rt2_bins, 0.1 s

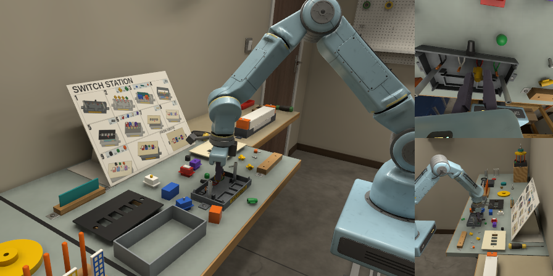R 509 202 43, 1 0 -100, 39 -92 1, 18. Camera 125 903 437, 49 -80 -34, -84 -54 5

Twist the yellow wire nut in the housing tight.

0 128 129 127 128 128 125 211
